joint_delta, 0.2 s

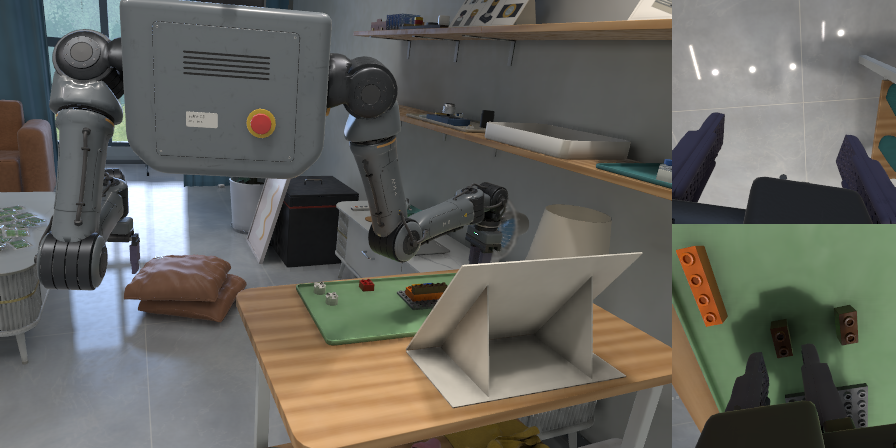R joints 8 14 53 87 10 -103 13, 304 -647 62, 0 1 -100, -97 -23 0, 30. L joints -30 0 6 132 16 -102 -21, 250 302 65, 0 0 -100, 0 -100 0, 94. Torso joints 457. Base. Camera -943 -84 591, 94 -12 -31, -10 -99 8

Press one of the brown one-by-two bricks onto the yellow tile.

R505503502481499516498500 L500500500500500500501500 B500500500
